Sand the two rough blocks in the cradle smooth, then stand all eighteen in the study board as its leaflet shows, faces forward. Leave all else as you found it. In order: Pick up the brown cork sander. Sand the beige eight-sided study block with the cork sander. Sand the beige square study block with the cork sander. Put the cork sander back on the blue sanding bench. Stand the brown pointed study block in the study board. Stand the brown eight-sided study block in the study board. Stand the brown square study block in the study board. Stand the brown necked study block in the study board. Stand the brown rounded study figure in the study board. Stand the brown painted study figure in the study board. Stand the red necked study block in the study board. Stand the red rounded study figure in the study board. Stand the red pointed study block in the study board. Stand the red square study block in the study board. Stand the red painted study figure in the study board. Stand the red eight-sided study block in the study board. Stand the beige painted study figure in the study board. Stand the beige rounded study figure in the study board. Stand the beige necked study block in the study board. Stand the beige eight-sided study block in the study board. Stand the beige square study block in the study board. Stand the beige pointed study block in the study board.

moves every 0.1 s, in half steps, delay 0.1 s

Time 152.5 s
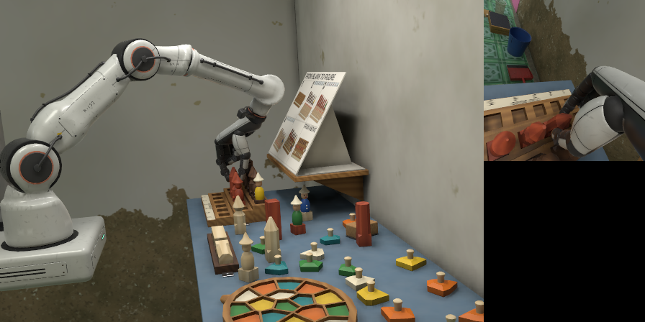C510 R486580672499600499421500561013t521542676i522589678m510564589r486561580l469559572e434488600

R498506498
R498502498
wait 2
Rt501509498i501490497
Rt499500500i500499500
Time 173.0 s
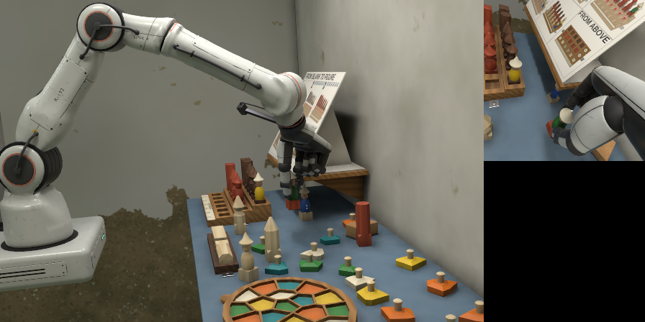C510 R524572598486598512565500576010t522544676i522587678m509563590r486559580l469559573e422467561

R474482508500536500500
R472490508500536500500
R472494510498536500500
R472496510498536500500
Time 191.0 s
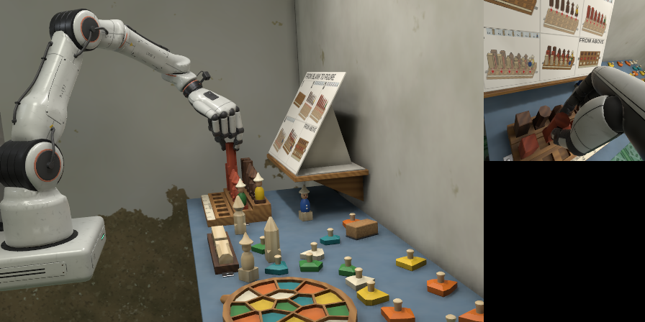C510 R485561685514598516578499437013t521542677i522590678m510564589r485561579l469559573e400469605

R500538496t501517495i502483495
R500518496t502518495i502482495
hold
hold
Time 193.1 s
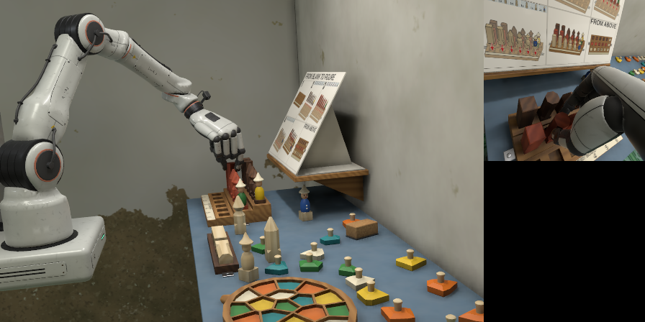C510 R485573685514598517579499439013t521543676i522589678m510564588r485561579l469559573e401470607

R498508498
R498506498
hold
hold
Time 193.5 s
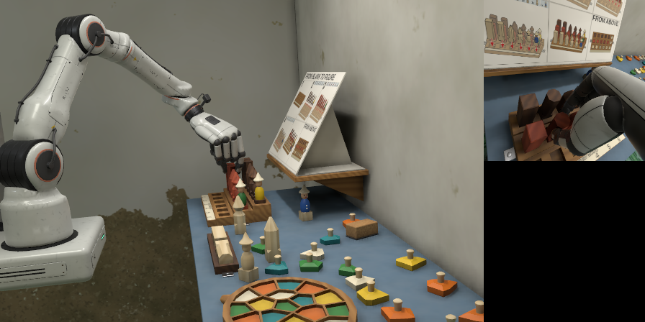C510 R485575685514598517579499439013t521542677i522589678m510564588r485561579l469559573e401470607

hold
Rt501510497i501490497
Rt500503499i500497499
Rt500499500i500501500
Rt500499500i500501500
Rt500498500i500502500
Rt500498500i500502500
Rt500494500i500506500m500499502r500499502l500499502
Ri500506500m500500503r501496504l500500504
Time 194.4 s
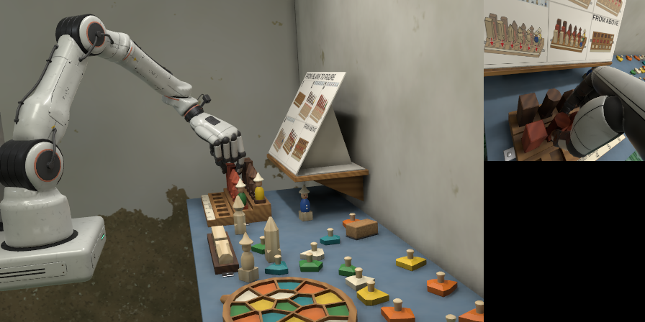C510 R485575685514598517579499439019t521538677i521594678m510564589r485560580l469559573e401470607

Rt501496500m499498510r500498508l501497507
Rm499501510r500499506l501499504
R500494498m499500509r500500504l501497507
R500472496m500502505r500500503l501498504
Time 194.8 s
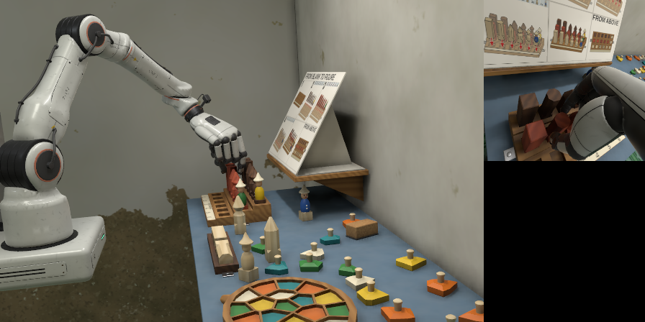C510 R485574685514598517579499439025t521535677i522599678m509563600r486558588l469556581e401470607

R502446492m500500503r500500503l501498504
R512426474502500500500m500500503r500500503l501500502
R523422454504500498500r500500503
R535436430m500499502r500500503l500500501
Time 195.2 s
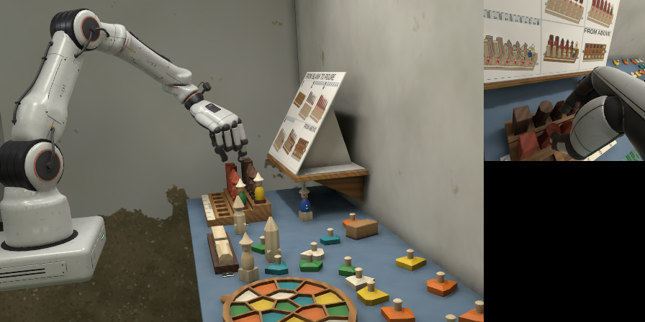C510 R489559678515597519579500439025t521534677i522599678m509563603r486557592l470555584e398465600

R543456413504500496500m500499502r500500503l500500501
R549476407506500496500
R551484405506500496500
R551490401504500494500
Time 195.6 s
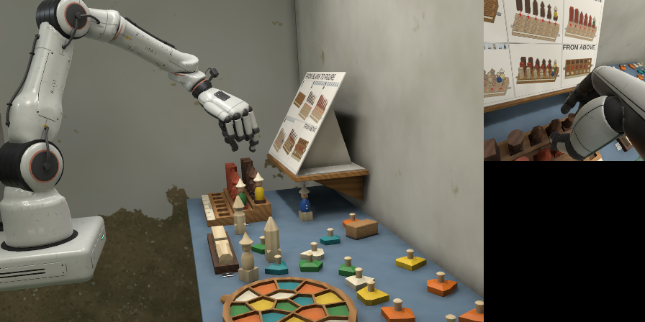C510 R499554661516596523580501440025t521534677i522599678m509562605r486557594l470555585e396460586

R549494401504500494500
R549498403506500494500
R551500403506502494500
R551502401504502494500
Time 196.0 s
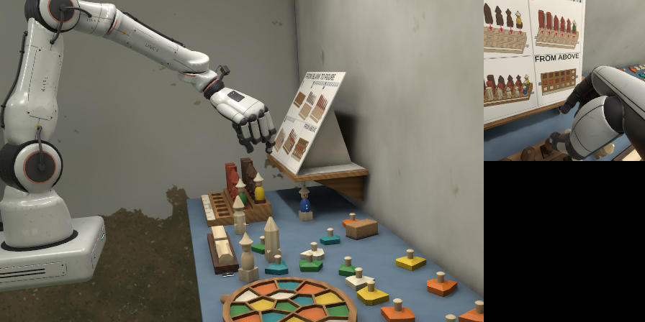C510 R510554640520594527580501440025t521534677i522599678m509562605r486557594l470555585e394457577

R551504403504500494500
R551512403506502494500
R549524405506502494500
R543542413
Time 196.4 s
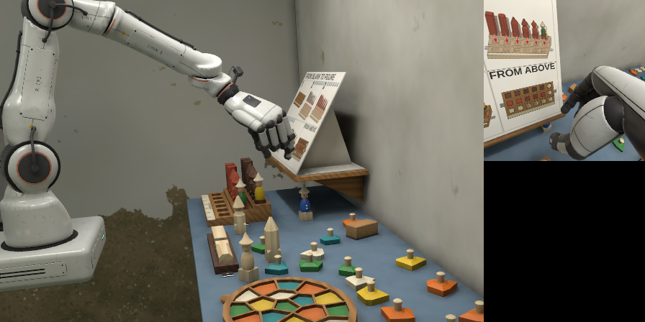C510 R522557619522592531580501440025t521534677i522599678m509562605r486557594l470555585e394456571

R537560428502502496500
R523582454502502496500
R510592478
R500578494
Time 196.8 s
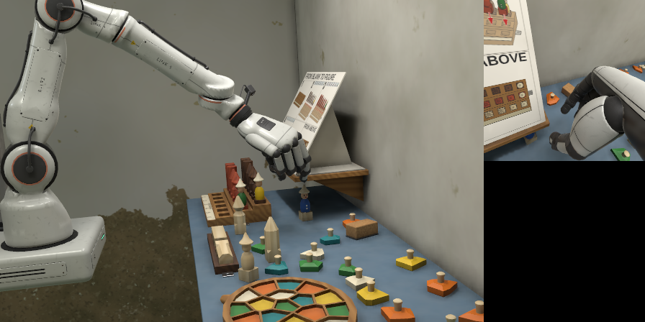C510 R528574608523591533580501441025t521534677i522599678m509562605r486557594l470555585e403458572

R498554500
R498528502
hold
hold
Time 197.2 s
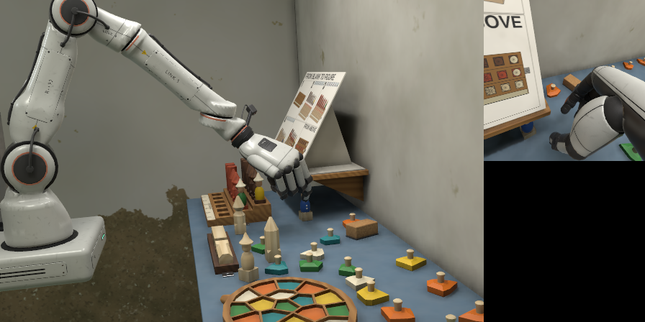C510 R528581609524591532580500440025t521534677i522599678m509562605r486557594l470555585e407460574

hold
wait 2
B496498500
B487493500
B477487500
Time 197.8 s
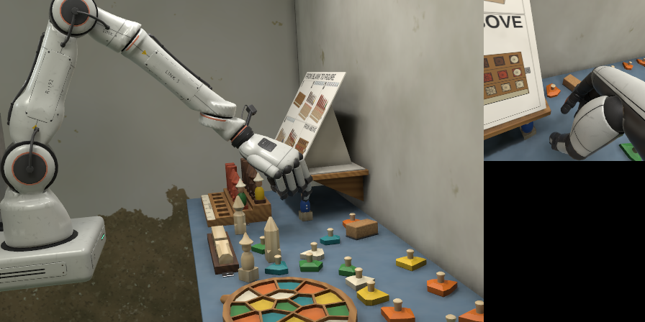C510 R526582607524592532580500440025t521534677i522599678m509562605r486557594l470555585e405460572

B475486500
R498498496 B483490500
hold
hold
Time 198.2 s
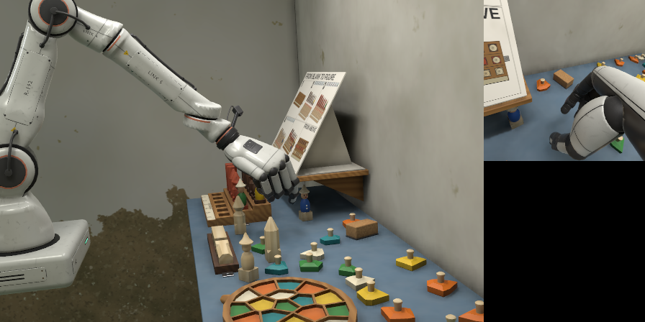C510 R518581601525591533580500440025t521534677i522599678m509562605r486557594l470555585e398460567

hold
hold
hold
R504512508502500498500
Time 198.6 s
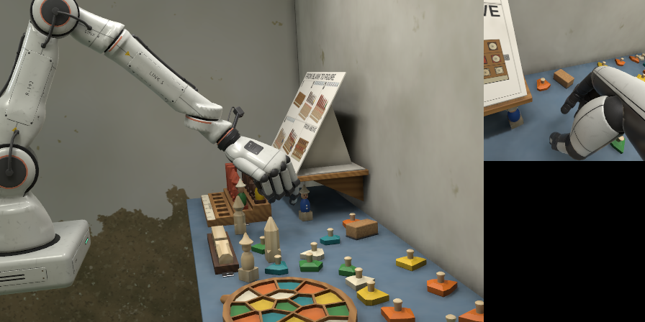C510 R519581602524591532580500440025t521534677i522599678m509562605r486557594l470555585e398460567

R512526520504500498500
R520532530506500496500
R522528532506500494500
R524524536506502494500
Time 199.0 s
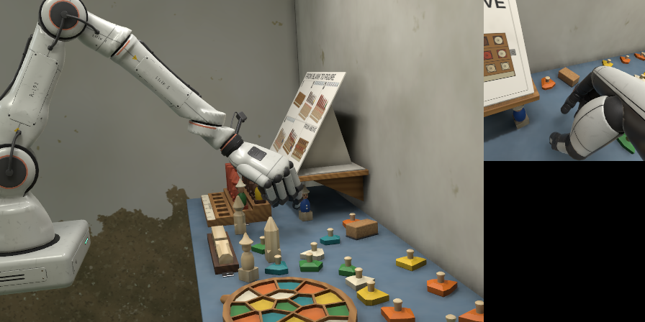C510 R523587607526590535580500440025t521534677i522599678m509562605r486557594l470555585e405464571

R526516540508502494500
R528510540508500494500
R528506540508500494500
R526502536508502494500
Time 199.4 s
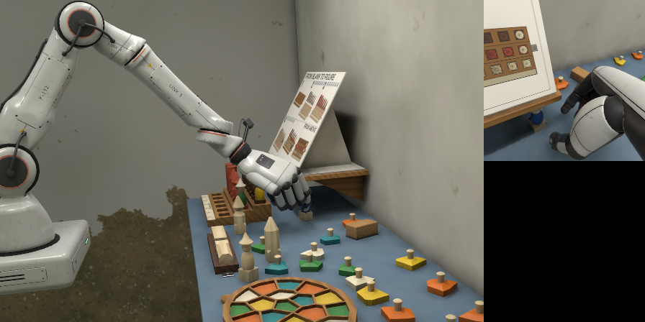C510 R530591617530587540580500440025t521534677i522599678m509562605r486557594l470555585e412468575

R522500530508502494500
R518498524506500494500
R514496520506500494500
R506498510
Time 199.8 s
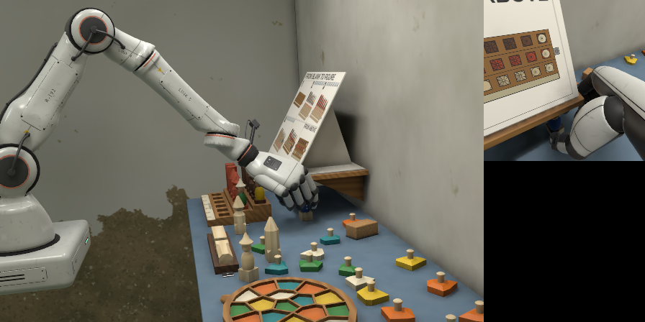C510 R535591623533584543580500439025t521534677i522599678m509562605r486557594l470555585e415471578

R502496502
hold
hold
R498498498t500503500i500497500
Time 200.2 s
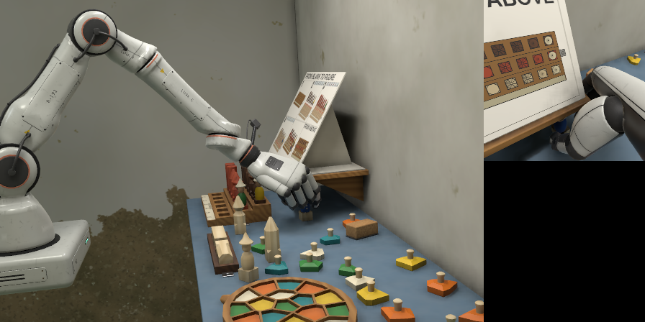C510 R535591624534583544579500439024t521535677i522598678m509562605r486557594l470555585e415471578

Rt500508500i500491500
Rt500512500i500488500
Rt500511500i501488500
Rt500504499i500496499r500500499l501500499
Rt500507498i501492497m500500496r500500496l501501497
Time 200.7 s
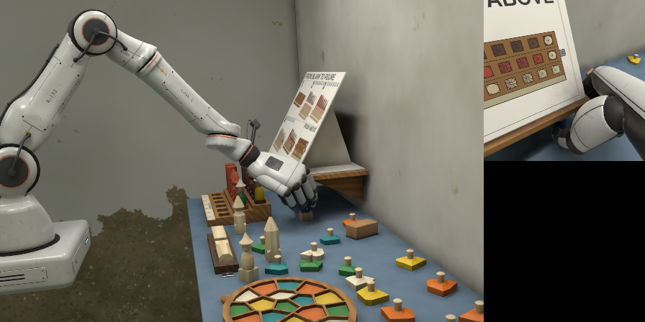C510 R535591624534583544579500439010t521544677i522589679m509562605r486557594l470555585e415471578

Rt501512496i502487495l501501496
Rt501513496m500500495r500500496
Rt502514496m500500495r500500496l501501496
Rr500500496
